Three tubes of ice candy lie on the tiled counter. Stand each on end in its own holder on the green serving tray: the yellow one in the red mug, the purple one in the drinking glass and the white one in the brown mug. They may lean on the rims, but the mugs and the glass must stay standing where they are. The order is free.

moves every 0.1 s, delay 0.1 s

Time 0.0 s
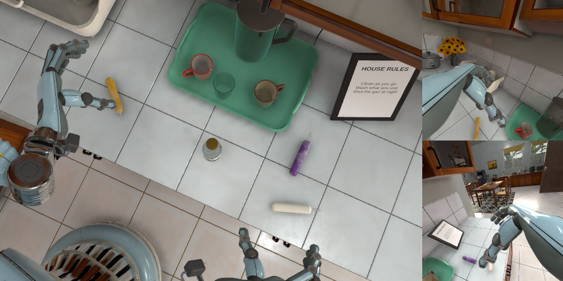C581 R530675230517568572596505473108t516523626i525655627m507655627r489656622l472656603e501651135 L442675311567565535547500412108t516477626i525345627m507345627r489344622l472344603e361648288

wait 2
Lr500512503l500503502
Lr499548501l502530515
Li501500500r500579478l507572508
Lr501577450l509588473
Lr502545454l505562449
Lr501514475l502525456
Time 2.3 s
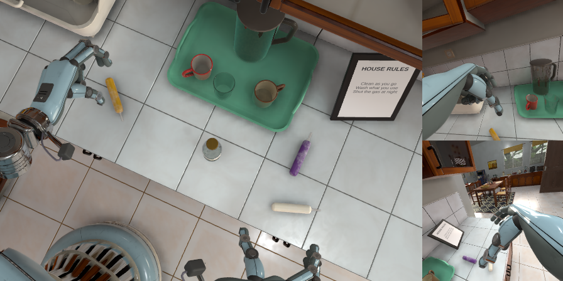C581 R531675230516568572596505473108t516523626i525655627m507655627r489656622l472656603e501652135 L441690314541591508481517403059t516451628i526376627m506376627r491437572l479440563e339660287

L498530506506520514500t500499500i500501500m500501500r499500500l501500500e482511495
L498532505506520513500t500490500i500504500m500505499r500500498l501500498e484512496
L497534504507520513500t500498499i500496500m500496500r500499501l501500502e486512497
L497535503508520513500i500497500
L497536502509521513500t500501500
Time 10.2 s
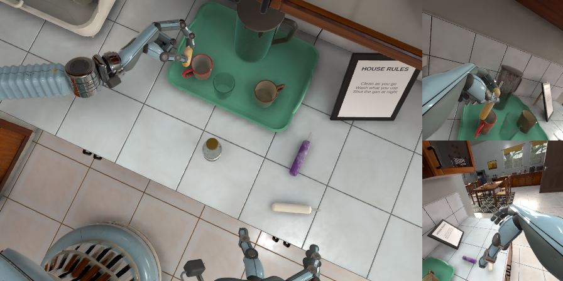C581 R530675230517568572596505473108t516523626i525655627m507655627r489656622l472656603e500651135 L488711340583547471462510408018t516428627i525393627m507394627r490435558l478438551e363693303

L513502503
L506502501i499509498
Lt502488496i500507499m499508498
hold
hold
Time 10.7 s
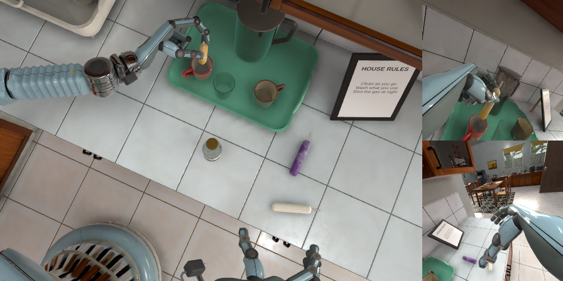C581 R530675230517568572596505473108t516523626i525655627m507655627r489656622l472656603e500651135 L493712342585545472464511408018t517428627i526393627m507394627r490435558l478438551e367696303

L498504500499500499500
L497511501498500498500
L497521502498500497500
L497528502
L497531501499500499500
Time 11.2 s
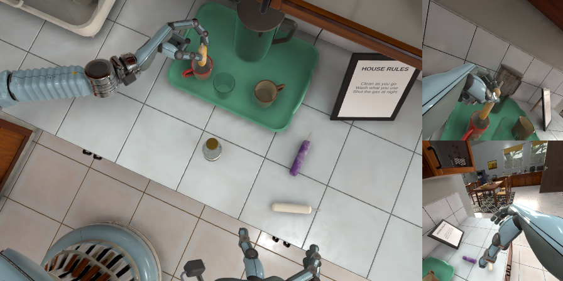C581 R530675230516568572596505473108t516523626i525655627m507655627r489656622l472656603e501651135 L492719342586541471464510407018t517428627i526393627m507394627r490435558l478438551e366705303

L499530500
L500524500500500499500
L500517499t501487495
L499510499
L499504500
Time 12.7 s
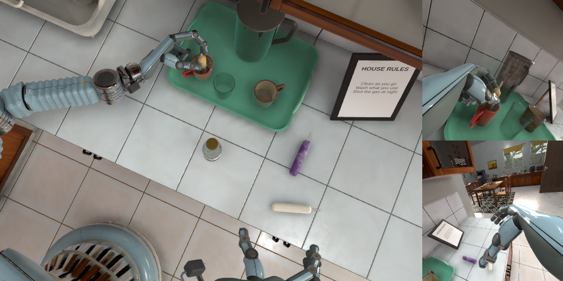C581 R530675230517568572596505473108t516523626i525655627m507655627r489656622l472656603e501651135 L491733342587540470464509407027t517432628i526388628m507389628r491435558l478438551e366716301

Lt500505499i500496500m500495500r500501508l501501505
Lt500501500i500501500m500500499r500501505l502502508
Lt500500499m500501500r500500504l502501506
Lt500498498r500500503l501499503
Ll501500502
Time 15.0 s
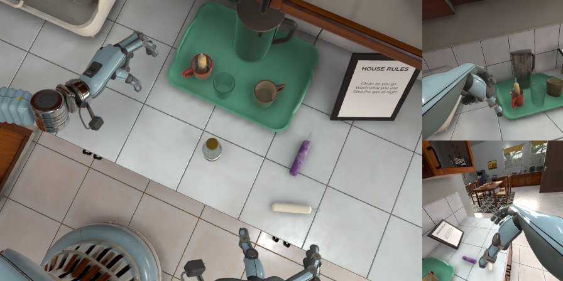C581 R530675230517568572596505473108t516523626i525655627m507655627r489656622l472656603e501651135 L453713326542591498459517411075t516457628i525365628m507365628r491437571l480439563e341676295

L450487480502507520500
L447492485498507517500
L446496491495508515500
L445498496493507514500
L447499500492506512500
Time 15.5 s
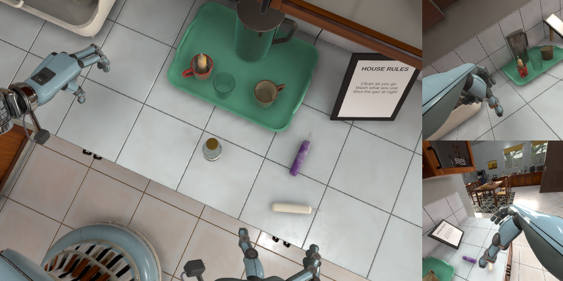C581 R530675230516568572596505474108t516523626i525655627m507655627r489656622l472656603e501651135 L422710319512599491445499417075t516457628i525365628m507365628r491437571l480439563e320670278

L452500501492505510500
L460500501494503508500
L470498500497502506500
L480497499499501505500
L490498499
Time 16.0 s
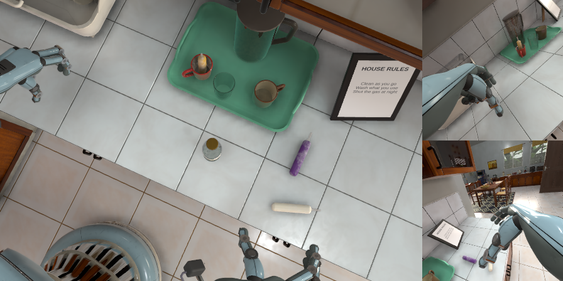C581 R530675230516568572596505473108t516523626i525655627m507655627r489656622l472656603e501651135 L402710318498598482441484421076t516457628i525365628m507365628r491437571l480439563e311670267

L496499499
hold
hold
hold
R500499500 L500498500e500504502
R499498499e500505500 Le501507502
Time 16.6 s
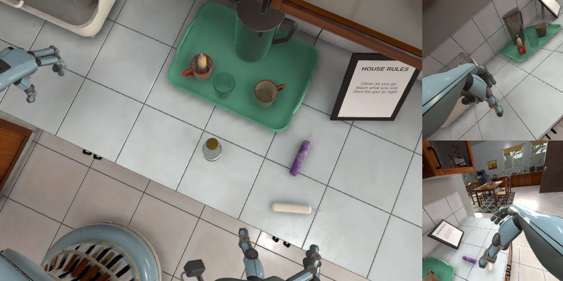C581 R530675230517568572596505473108t516523626i525655627m507655627r489656622l472656603e501651135 L401709318497598482442484420076t516457628i525365628m507365628r491437571l480439563e311671267

R499498499e500510501 Le501510502
Re501514502 Le502515503
Re501516503 Le503518504
Re501517503 Le503518505
R500499500e500515503 Le504517505
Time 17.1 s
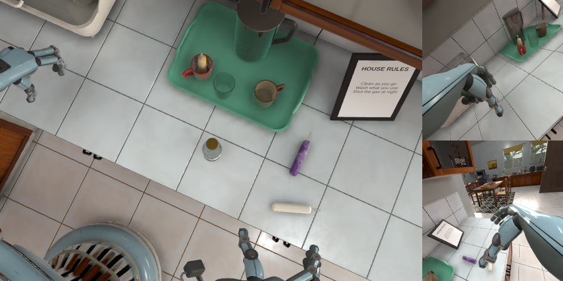C581 R530674230516568572596505473108t516523626i525655627m507655627r489656622l472656603e501659136 L401709318497598482442484420076t516457628i525365628m507365628r491437571l480439563e312679269

R500500500e500513503 L500500499e504515505
R500501500e500510503 Le503512505
Re500505502 L500500500
hold
hold
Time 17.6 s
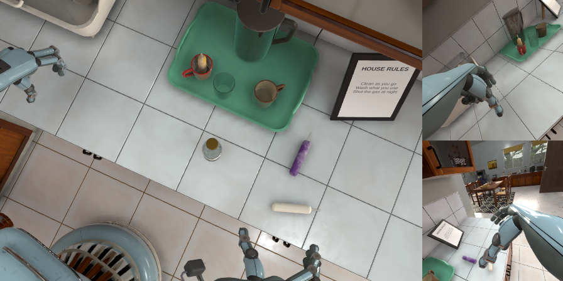C581 R530674230516568572596505473108t516523626i525655627m507655627r489656622l472656603e501663137 L401709318497598482442484420076t516457628i525365628m507365628r491437571l480439563e313684271

hold
hold
R500500500
R500502500 L500502500
R501510502e505511504 L501510501499501501500e501500496
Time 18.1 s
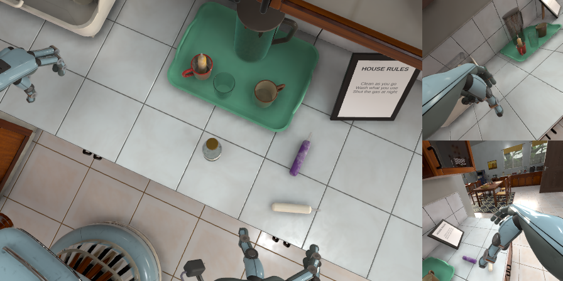C581 R530675230517568572596505473108t516523626i525655627m507655627r489656622l472656603e501663137 L401710318497598482442484421076t516457628i525365628m507365628r491437571l480439563e313684271

R502519502499500501500e509523507 L501519502e502503492
R502525502e512530508 L501525501e501506488
R500524500e513531507 L500524499e501504484
R499521499e513531506 L499521499e502502483
R499517498e510529506 L499516499e503504484
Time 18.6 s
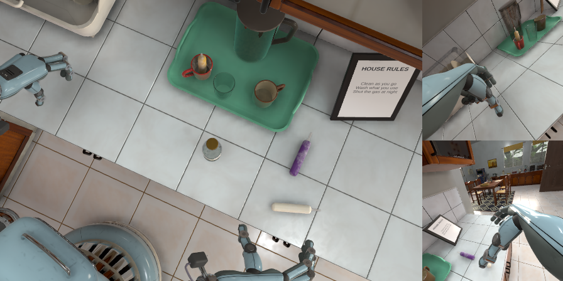C581 R531688231516568571596505473108t516523626i525655627m507655627r489656622l472656603e508679141 L401723319496598481441483421076t516457628i525365628m507365628r491437571l480439563e314686264

R498509497501500499500e505522504 L499508498e503505486
R498500497e502510502 L498500498501500499500e502501490
hold
hold
L501502500
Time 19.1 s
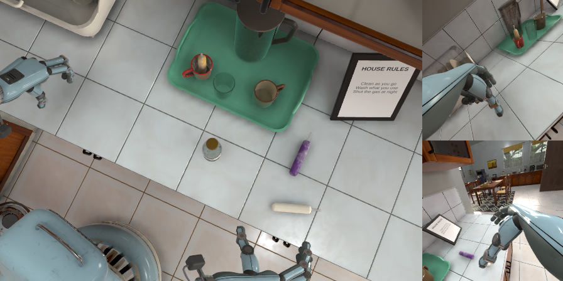C581 R530689230517567572596505473108t516523626i525655627m507655627r489656622l472656603e509685142 L401724318497598482441484421076t516457628i525365628m507365628r491437571l480439563e315687259

hold
hold
Rr500492502l500499501
Rr499464503l502478513
Ri501500500r500427484l506436512
Rr501421460l509411482
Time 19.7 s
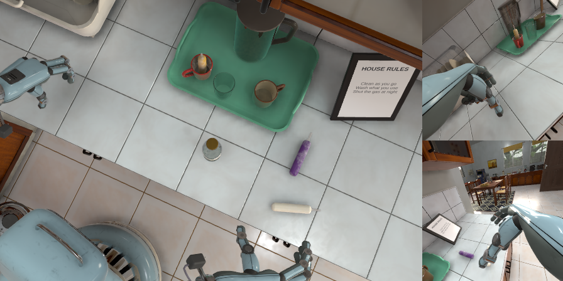C581 R530689230517567572596505473108t516523626i525655627m507655627r488633626l473644612e509685142 L401724318497598482441484421076t516457628i525365628m507365628r491437571l480439563e315687259

Rr501445449l505431451
Rr501478466l502469451
Rr501495485l501494475
Rt500500499r501499495
Rt500501500i500499500m500499500l501499495
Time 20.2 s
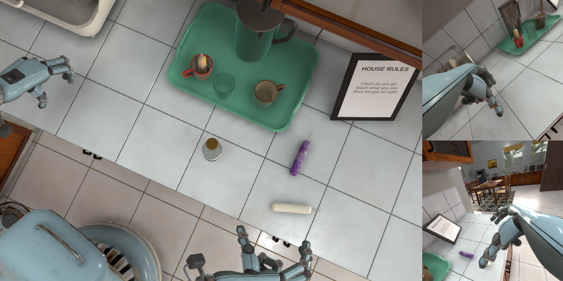C581 R530689230517567572596505473108t516523627i526655627m507655627r490563574l479561568e509685142 L401724318497598482441484421076t516457628i525365628m507365628r491437571l480439563e315687259

R502502502501500502500t500508501i500488500m500488500l501500495
R505504505502499505500t500512500e502502500
R510508506503496507500i500488500m500488500e506511497
R512513506505493509500t500511500i500488500m500488500e505518490
R514517507507491511500t500508501i500488500m500488500e495515481
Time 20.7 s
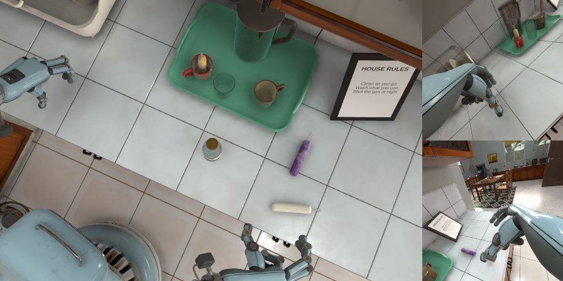C581 R533692232508566575597514478090t516535627i526642627m506642627r491563572l479561563e511689140 L401724318497598482441484421076t516457628i525365628m507365628r491437571l480439563e315687260

R517522507508488513500i500488500m500488500
R520528507509485516500t500505499i500489500m500489500 L499500499
R524532509509482516500t500505498i500495500m500495500
R526533513508481515500t500505500i500495500m500495500
R530535519506481515500t500512500i500498500
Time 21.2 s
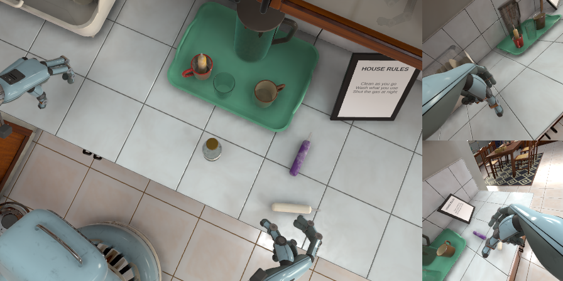C581 R542706238468550580590542510066t516543628i526626627m506626627r491563572l479561563e505696129 L401725318497598482441484421076t516457628i525365628m507365628r491437571l480439563e315686259

R532538525503481514500t500504501i500496500m500496500r500500499l501500499
R533538532498483512500t500502500i500499500m500499500r500500499
R532535538493486509500t500501500i500499500m500499500 L500500500
R529531543488490506500t500510500i499495500m500495499r500500498l501500498
R527527546483493502500t500502500i500501500m500501500r500500501l501500500
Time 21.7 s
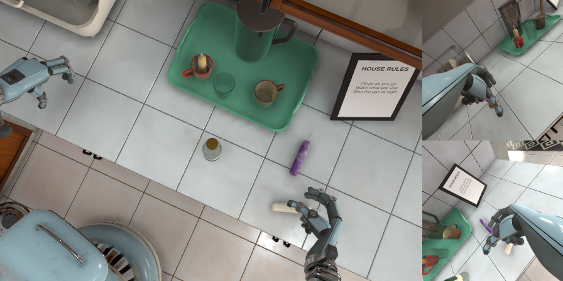C581 R558726255433540562570563535057t516550628i526623627m506623627r491563571l479561563e525701153 L401725318497598482441484421076t516457628i525365628m507365628r491437571l480439563e315686259

R521521545479497497500t500501500i500501500m501500500r500500501
R515515542476501493500t500499500i500503500m500503501
R509508535476504490500e502494573 Le500501501
R505505529477505488500i500501500e494488565
R502501523477505486500m500501500e487485557
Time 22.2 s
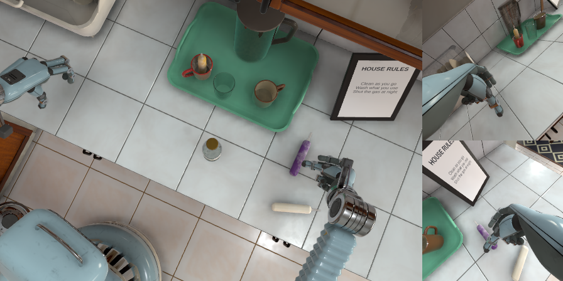C581 R567736276437567538575566509053t516554628i525623627m506623628r491563571l480561563e530702195 L401725318497598482441484421076t516457628i525365628m507365628r491437571l480439563e315687259

R500501519478505485500 L499499500
R498499516479505484500 L499499500
R496500514479504483500
R494501512480504483500
R494502511480504483500
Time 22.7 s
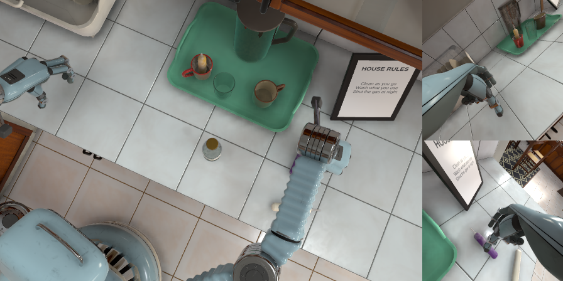C581 R568737284462592509590539480053t516554628i525623627m507624628r491563571l480561563e520697221 L401724318497598482441484421076t516457628i525365628m507365628r491437571l480439563e315687259

R494502509482503483500
R494503507485503484500
R496505504489502487500
R497507503492501491500
R499506502495500495500
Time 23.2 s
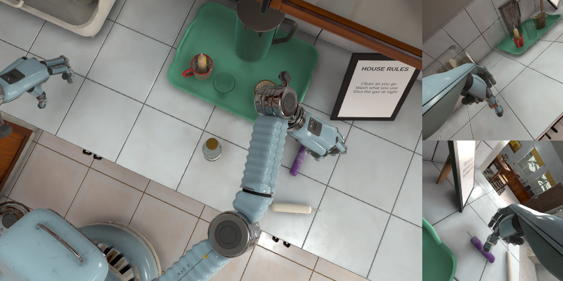C581 R566739287490598484595505468053t516554628i525623627m507624628r491563571l480561563e511700235 L401725318497598482441484421076t516457628i525365628m507365628r491437571l480439563e315687259

R499504502498500497500
R500501500499500499500
R500500500
hold
hold
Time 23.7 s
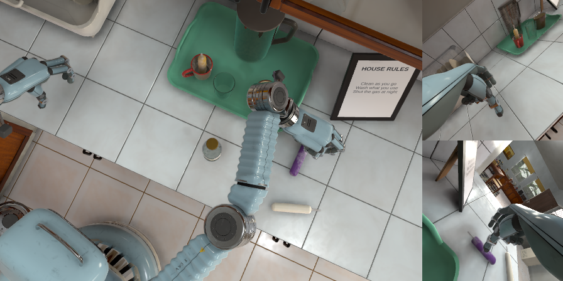C581 R566740288493598480595500468053t516554628i525623627m507624628r491563571l480561563e510701237 L401724318497598482441484421076t516457628i525365628m507365628r491437571l480439563e315687259

hold
R499502499t500503499i500495500m500495500
R499507498
R499513498501500500500t500503499i500495500m500495500
R499518499t500505500i500495500m500495500
R500520499t500505500i500495500m500495500
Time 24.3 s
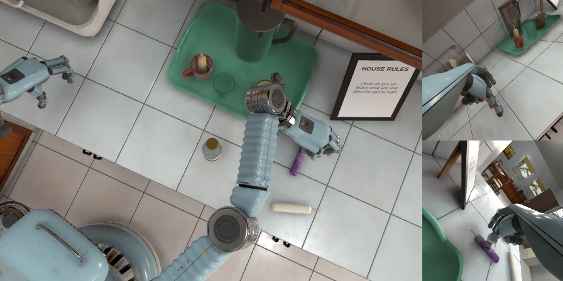C581 R566746287494598481595500468043t516558627i525618627m507618628r491563571l480561563e512703235 L401724318497598482441484421076t516457628i525365628m507365628r491437571l480439563e315687259

R500519500500499500500t500505500i500495500m500495500
R500515500t500504499i500495500m500495500
R500511500t500503499i500495500m500495500
R500506499t500503499i500495500m500495500
Rt500505500i500495500m500495500
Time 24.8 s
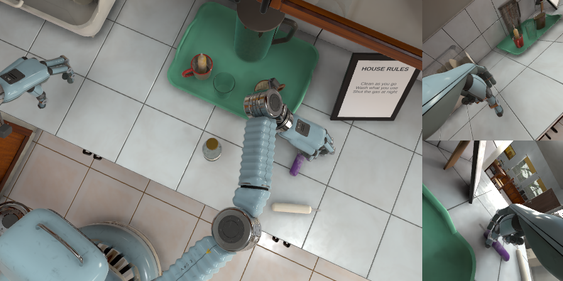C581 R566754287494598480595500469029t516565627i525610627m506610628r491563571l480561563e514706234 L401724318497598482441484421076t516457628i525365628m507365628r491437571l480439563e315687259

R500500500t500505502i500495500m500495500
Rt500505501i500495500m500495500
Rt500500501i500501500m500495500
Rt500503499i500499499m500499499
Rt500510498i499496499m500497498r499500497l500500497
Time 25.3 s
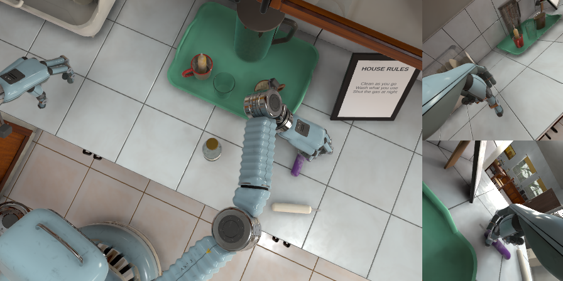C581 R566754287494598480595500469022t516568628i526607627m507605628r491563571l480561563e514706234 L401724318497598482441484421076t516457628i525365628m507365628r491437571l480439563e315687259

Rt501516496i499491498m500494497r500499496l501500496
Rt501516496i499490498m500491497
Ri499487498m500488497r500500496l501500496
Rt501516492r500500496
Rt502517492l501500497
